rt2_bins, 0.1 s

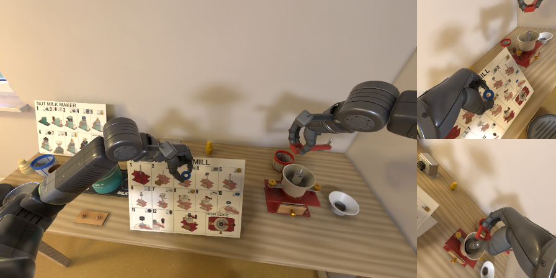R 524 -150 349, 5 -4 -100, 94 33 4, 28, tips 15 26 124, 24 68 125, 7 69 125, -10 43 56, -22 41 51. L 389 170 284, -7 -25 -97, -97 26 0, 12, tips 15 -29 124, 15 -67 125, 6 -45 62, -10 -43 56, -22 -42 51. Base. Camera 80 21 693, 75 19 -63, 24 -97 0

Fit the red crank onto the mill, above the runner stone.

0 128 128 128 128 128 128 221 128 128 128 128 128 128 128 128 128 128 128 128 128 128 128 128 128 128 128 128 128 255 128 128 128 128 128 128 128 128 128 128 128 128 128 128 128 128 128 119
